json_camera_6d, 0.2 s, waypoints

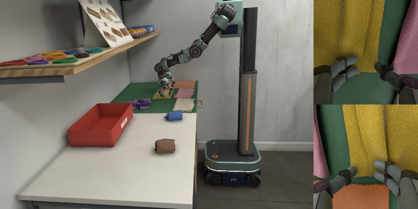R 111 -150 2277, 19 95 26, -97 13 22, 29, tips 0 -24 145, 12 23 147, -12 23 147. L 80 -78 2071, 25 91 33, 96 -18 -23, 29, tips 0 24 146, 12 -23 147, -12 -22 146. Base. Camera 630, -7 -94 -32
{"right": {"position": [0.111, -0.150, 2.277], "rotation": [-0.175, 0.291, -0.941, -0.966, 0.132, 0.221], "gripper": 0.029, "thumb": [0.000, -0.024, 0.145], "index": [0.012, 0.023, 0.147], "middle": [-0.012, 0.023, 0.147]}, "left": {"position": [0.080, -0.078, 2.071], "rotation": [0.151, -0.378, 0.914, 0.956, -0.178, -0.232], "gripper": 0.029, "thumb": [0.000, 0.024, 0.146], "index": [0.012, -0.023, 0.147], "middle": [-0.012, -0.022, 0.146]}, "base": [0.000, 0.000, 0.000]}

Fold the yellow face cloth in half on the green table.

{"right": {"position": [0.116, -0.149, 2.276], "rotation": [-0.176, 0.293, -0.940, -0.962, 0.150, 0.227], "gripper": 0.030, "thumb": [0.000, -0.024, 0.145], "index": [0.012, 0.023, 0.146], "middle": [-0.012, 0.023, 0.146]}, "left": {"position": [0.084, -0.077, 2.071], "rotation": [0.151, -0.374, 0.915, 0.952, -0.193, -0.236], "gripper": 0.030, "thumb": [0.000, 0.024, 0.146], "index": [0.012, -0.023, 0.147], "middle": [-0.012, -0.023, 0.147]}, "base": [0.000, 0.000, 0.000]}
